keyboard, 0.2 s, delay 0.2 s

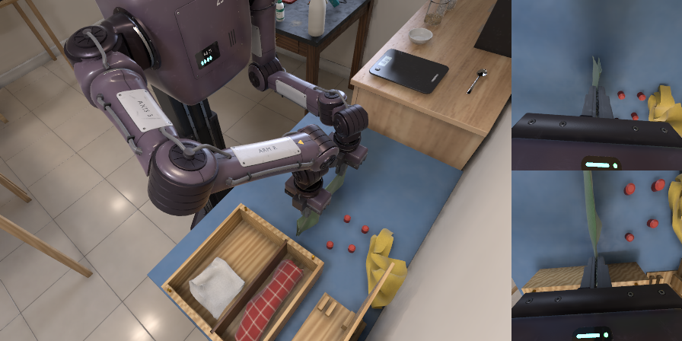R 59 771 413, -1 100 0, 76 1 -65, 2. L 174 771 545, 0 100 0, 76 0 -65, 2. Base. Camera 901, -8 80 59, 99 10 0

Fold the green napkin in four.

R> f1 s2 x1 L> s2 x1
